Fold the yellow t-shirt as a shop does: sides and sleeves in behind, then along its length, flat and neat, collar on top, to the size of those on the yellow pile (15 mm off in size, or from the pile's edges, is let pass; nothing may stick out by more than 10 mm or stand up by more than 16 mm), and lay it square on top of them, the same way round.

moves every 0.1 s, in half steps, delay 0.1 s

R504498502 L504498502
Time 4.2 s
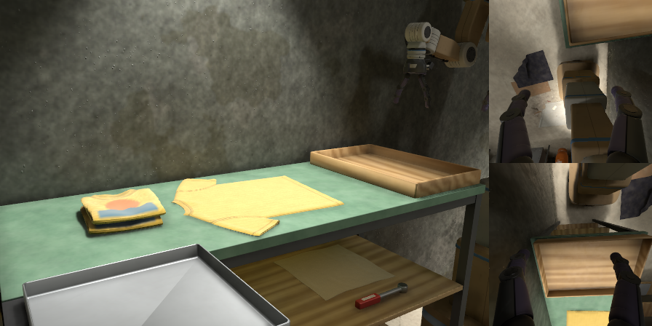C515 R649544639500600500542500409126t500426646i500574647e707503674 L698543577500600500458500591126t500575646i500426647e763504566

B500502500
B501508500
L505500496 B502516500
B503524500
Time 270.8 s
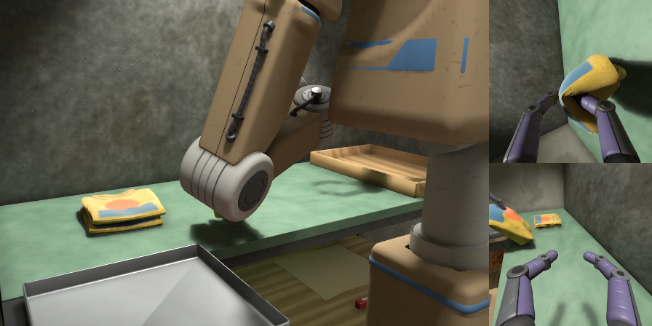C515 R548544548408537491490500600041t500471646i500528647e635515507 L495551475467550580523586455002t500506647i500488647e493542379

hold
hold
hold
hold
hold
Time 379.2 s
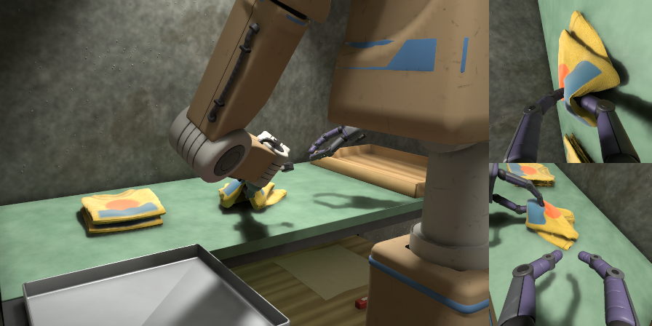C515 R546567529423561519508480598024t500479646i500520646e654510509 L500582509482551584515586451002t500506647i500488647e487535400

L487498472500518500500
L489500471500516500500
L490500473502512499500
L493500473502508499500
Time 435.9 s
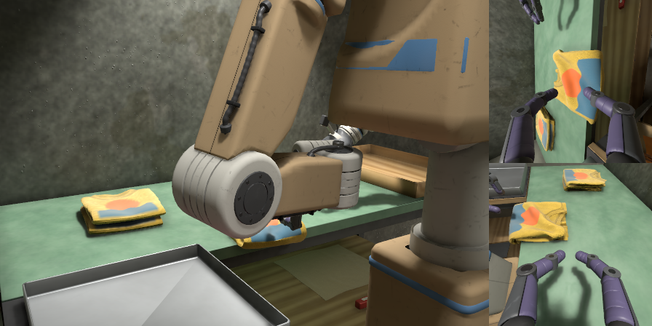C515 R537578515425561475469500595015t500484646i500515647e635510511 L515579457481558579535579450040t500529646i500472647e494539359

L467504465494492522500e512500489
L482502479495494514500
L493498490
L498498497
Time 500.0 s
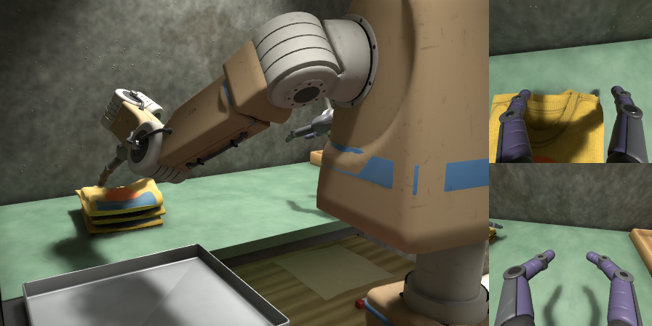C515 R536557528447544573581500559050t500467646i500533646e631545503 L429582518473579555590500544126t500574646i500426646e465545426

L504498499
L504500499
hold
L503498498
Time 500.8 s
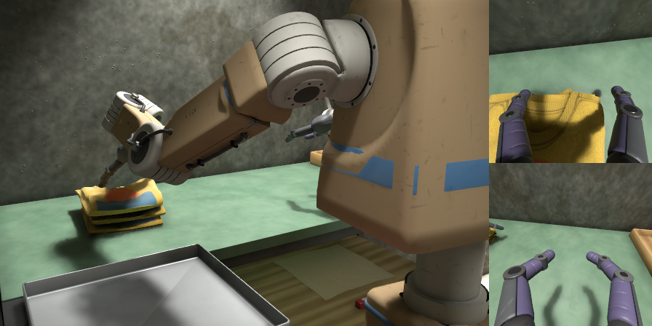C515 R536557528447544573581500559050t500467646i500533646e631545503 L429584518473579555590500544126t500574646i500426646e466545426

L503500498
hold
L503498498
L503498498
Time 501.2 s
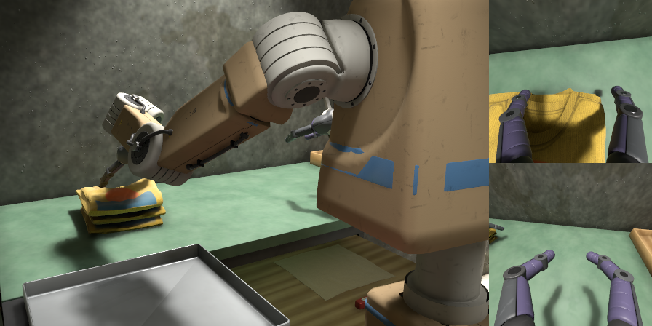C515 R536557528447544573581500559050t500467646i500533646e631545503 L429584518473579555590500544126t500574646i500426646e466545426

L503500498
L503500498
L503500498
L503496498
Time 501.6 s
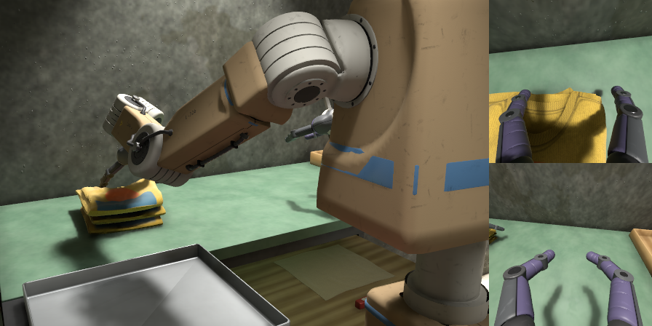C515 R536557528447544573581500559050t500467646i500533646e631545503 L429585518473579555590500544126t500574646i500426646e466546426

hold
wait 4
L504496499500500500500i500500501
L506496501
L506496501i500500501
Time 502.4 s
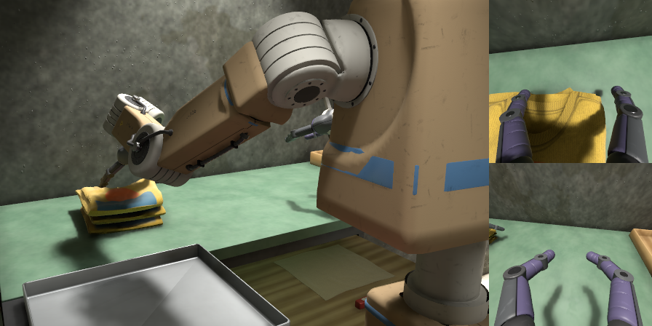C515 R536557528447544573581500559050t500467646i500533646e631545503 L429585518473579555590500544126t500574646i500425647e466546426

L508496501
L508496501
L508496501
L508496501i500502500
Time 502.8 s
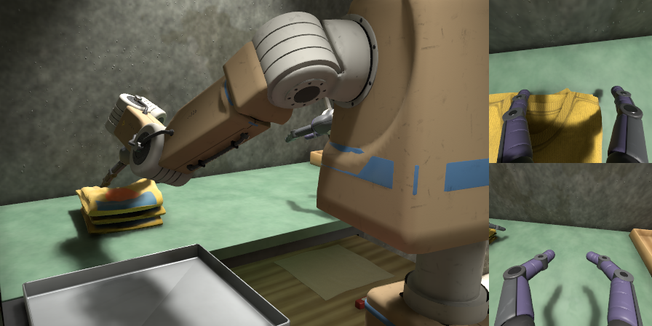C515 R536557528447544573581500559050t500467646i500533646e631545503 L430585519473579555590500544126t500574646i500425647e466546426

L508494501
L507494500
hold
Li500499500
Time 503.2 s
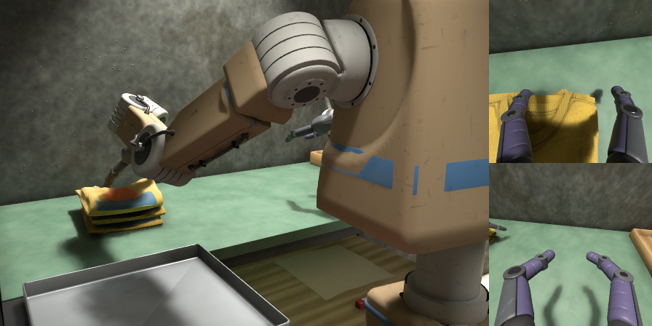C515 R536557528447544573581500559050t500467646i500533646e631545503 L431585519473579555590500544126t500574646i500426647e467546427

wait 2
L502494499
L500492497
L498490494
L495490494
L495492496
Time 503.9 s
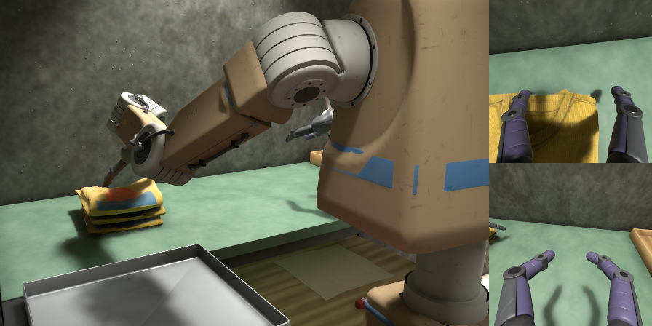C515 R536557528447544573581500559050t500467646i500533646e631545503 L430584519473579555590500544126t500574646i500426647e466545427

L496496495
L496498495
L498498494
hold
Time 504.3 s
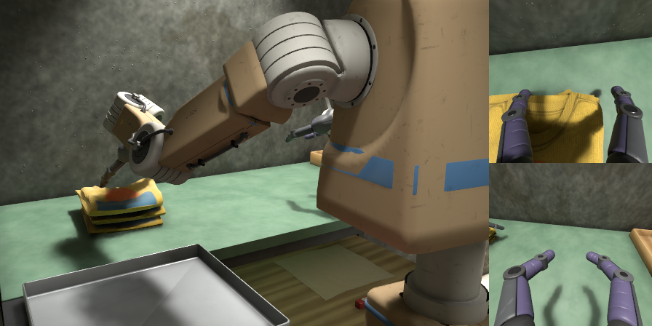C515 R536557528447544573581500559050t500467646i500533646e631545503 L429584518473579555590500544126t500574646i500426647e466545426

hold
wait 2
L502498499
hold
L503498498
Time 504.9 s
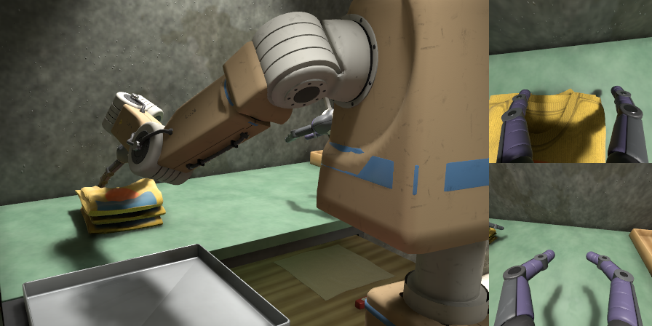C515 R536557528447544573581500559050t500467646i500533646e631545503 L429584518473579555590500544126t500574646i500426647e466545426

hold
L503498498
hold
L503498498
L503498498
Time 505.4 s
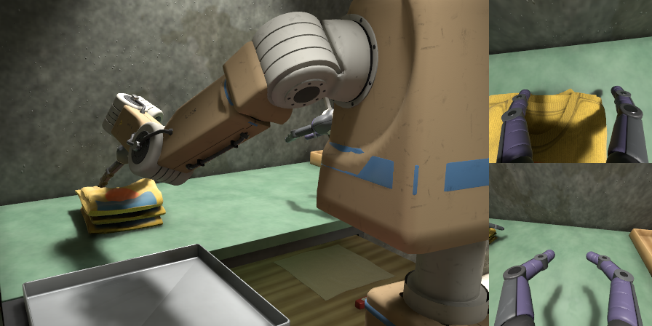C515 R536557528447544573581500559050t500467646i500533646e631545503 L428584518473579555590500544126t500574646i500426647e466545426

L503498498
L503498498
hold
L503498498i500501499
L502500499
hold
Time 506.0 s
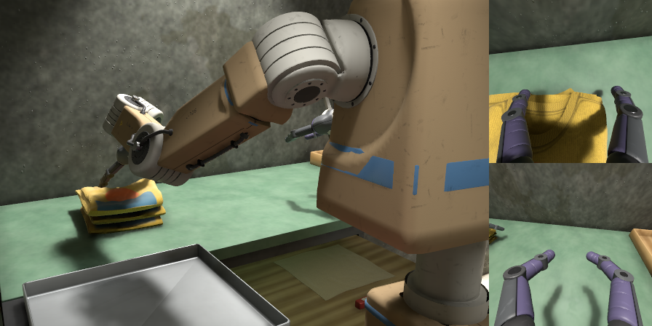C515 R536557528447544573581500559050t500467646i500533646e631545503 L429585518473579555590500544126t500574646i500426647e466546426

L504498499
Li500501501
hold
L503498498
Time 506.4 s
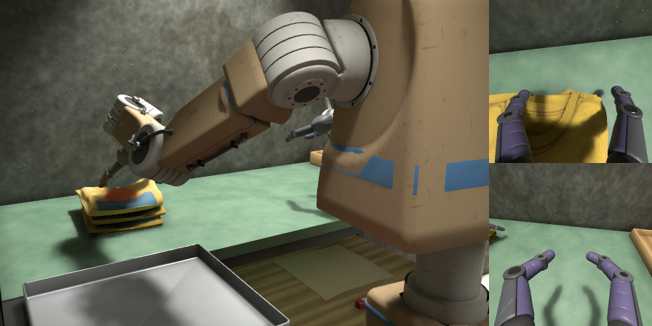C515 R536557528447544573581500559050t500467646i500533646e631545503 L428585518473579555590501544126t500574646i500425646e466546426

hold
L503496498500500500500i500502501
hold
Li500502501
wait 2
Li500502501
L503496498500500497500
L504496499
L506498501i500503501
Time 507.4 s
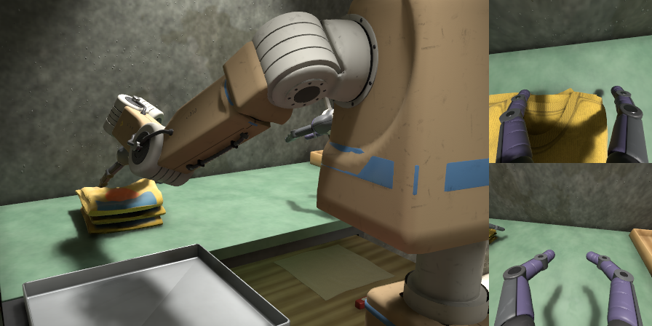C515 R536557528447544573581500559050t500467646i500533646e631545503 L429585518473579555590500544126t500574646i500425646e466545426

L507498500
L507498500
L507498500i500504502
L508496501
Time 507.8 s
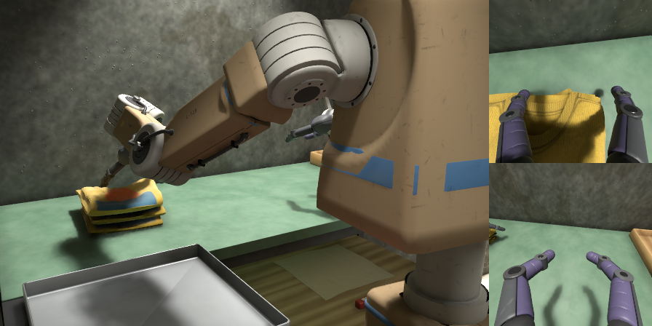C515 R536557528447544573581500559050t500467646i500533646e631545503 L429585518473579555590500544126t500574646i500425646e466546426

L508498501
L507498500i500505502
L507498500
L507496500
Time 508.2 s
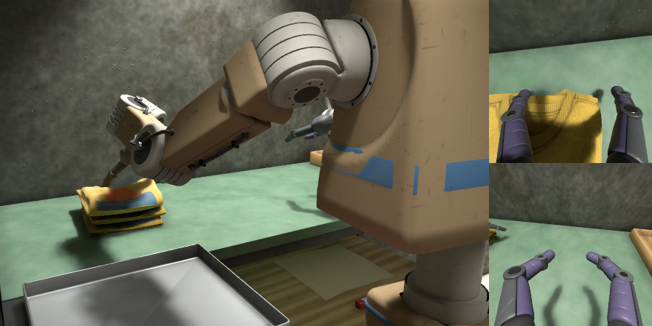C515 R536557528447544573581500559050t500467646i500533646e631545503 L430585519473579555590500544126t500574646i500426647e467546427

L506496498
hold
hold
L502490499
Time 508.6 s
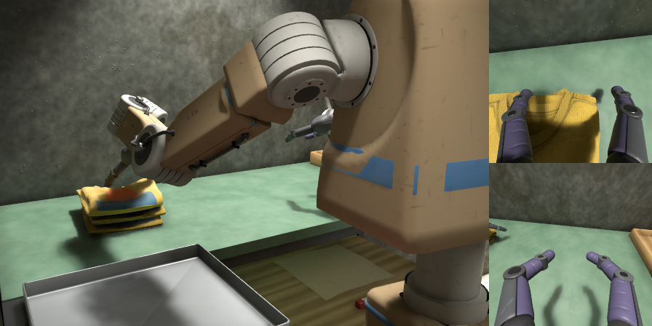C515 R536557528447544573581500559050t500467646i500533646e631545503 L431585519473579555590500544126t500574646i500427647e467546427

L502484499i500501500
L500478497
L499476496i500498499
L495476494i500497499
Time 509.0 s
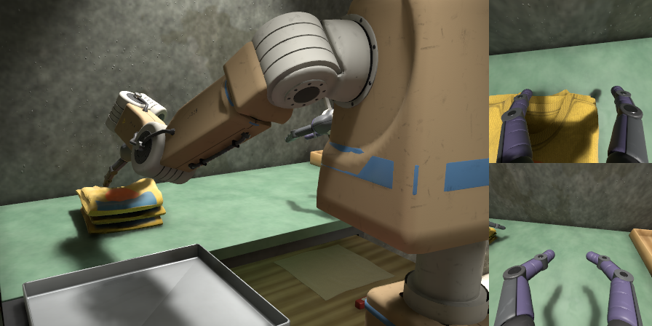C515 R536557528447544573581500559050t500467646i500533646e631545503 L430583519473579555590500544126t500574646i500429648e467545427

L491480491
L486482491
L479482488
L479486485
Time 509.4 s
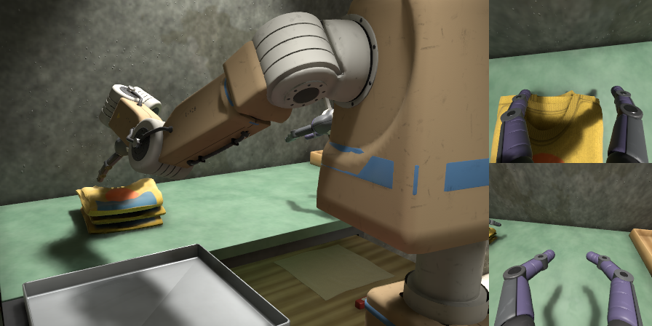C515 R536557528447544573581500559050t500467646i500533646e631545503 L427579518473579555590500544126t500574646i500426647e466544427

L481490487
L481494487
L482496486501498502500
L482498486
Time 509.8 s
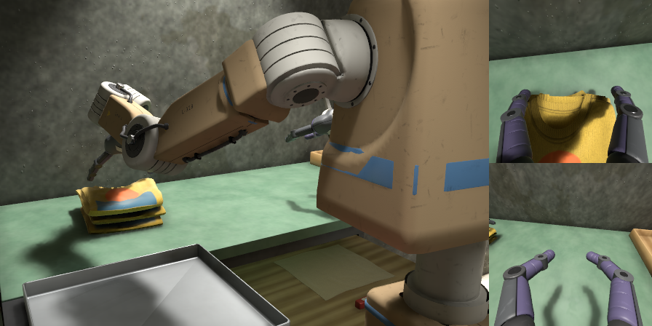C515 R536557528447544573581500559050t500467646i500533646e631545503 L422578515473579555590500544126t500574646i500426647e463542426

L485500489
L489500491
L492498493500500500500
hold
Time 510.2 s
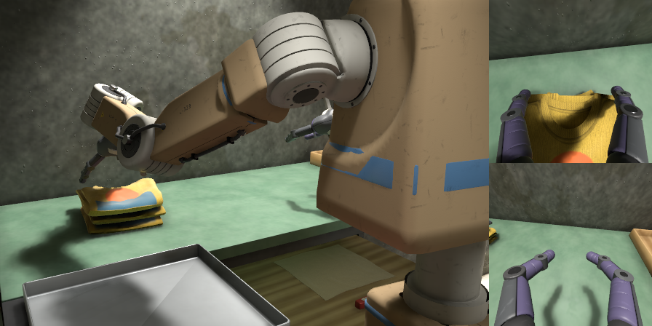C515 R536557528447544573581500559050t500467646i500533646e631545503 L419579513473579555590500544126t500574646i500426647e462542425

L502496496
hold
hold
L503496498500500497500
L503498498499500496500
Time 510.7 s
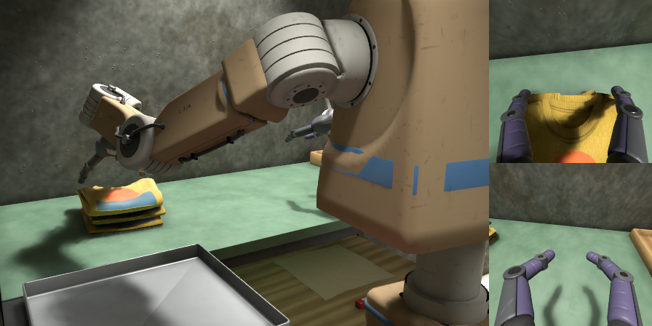C515 R536557528447544573581500559050t500467646i500533646e631545503 L418579513473579555590500544126t500574646i500426647e462541424

L503498498500502493500
L505500496500502490500
L504502495500500490500
L504500495499500491500
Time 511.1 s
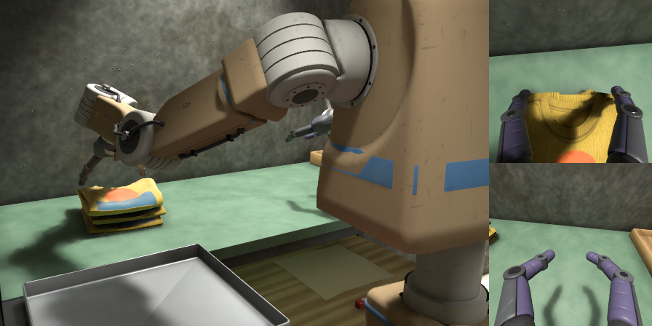C515 R536557528447544573581500559050t500467646i500533646e631545503 L418580512478580556590495544126t500574646i500426647e461539426

L504498495500500493500
L505498496501500494500
hold
hold
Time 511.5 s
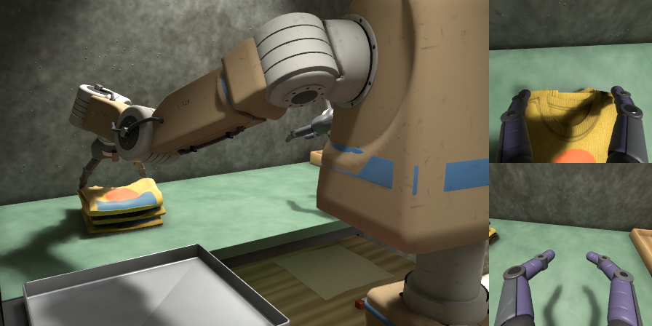C515 R536557528447544573581500559050t500467646i500533646e631545503 L418581512482581555589489544126t500574646i500426647e461538426

hold
L503498498
hold
L503500498
L503500498
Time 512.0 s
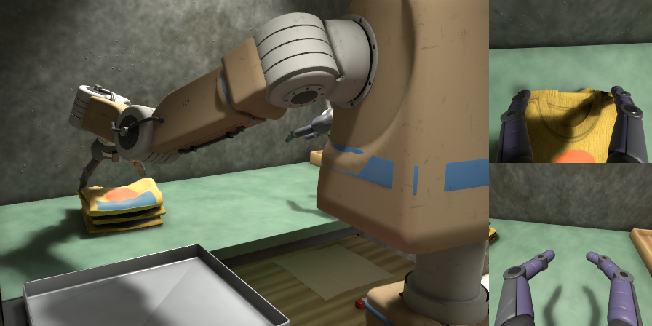C515 R536557528447544573581500559050t500467646i500533646e631545503 L418581512483581556589489544126t500574646i500426647e461537426

L505500496
L505500496
L503500498
L503500498
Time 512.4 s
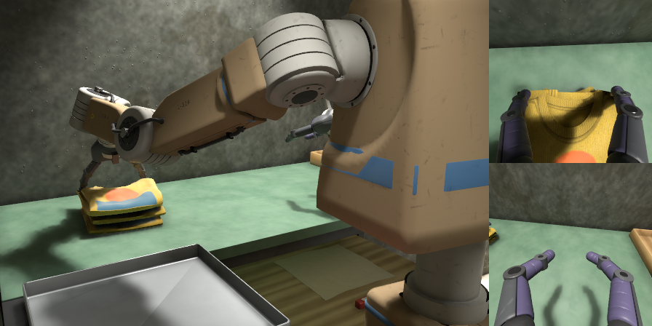C515 R536557528447544573581500559050t500467646i500533646e631545503 L418582512483581556589489544126t500574646i500426647e461538426

L503500498
L503500498
L503500498498500501500
L505502496
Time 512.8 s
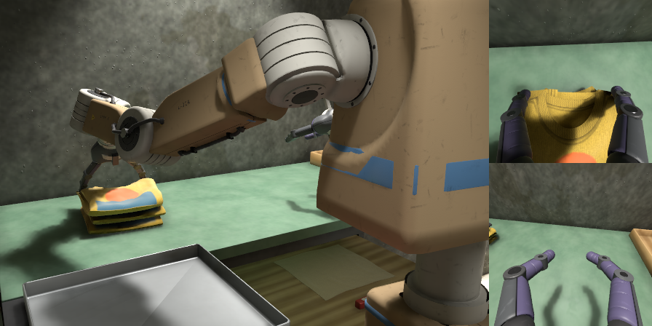C515 R536557528447544573581500559050t500467646i500533646e631545503 L418583512482581555589490544126t500574646i500426647e461538426

L505502496
L503502498
L503504498
L503496498500500500500
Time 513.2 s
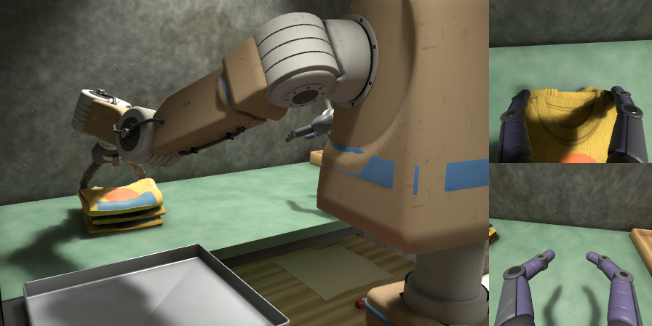C515 R536557528447544573581500559050t500467646i500533646e631545503 L418583512482582555589491544126t500574646i500426647e461538426

hold
hold
hold
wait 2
L505498496500500497500
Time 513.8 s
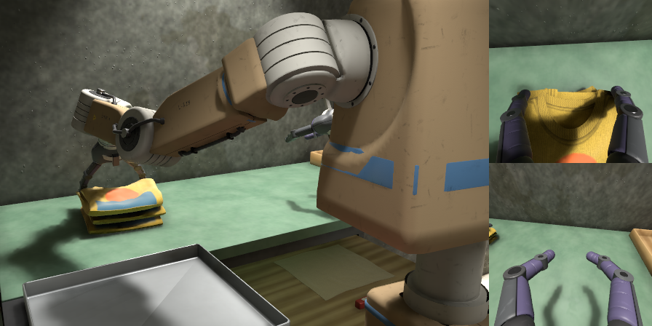C515 R536557528447544573581500559050t500467646i500533646e631545503 L418583512482582555590491544126t500574646i500426647e461538426

L505500496
L506500498
Li500501500
L507500500
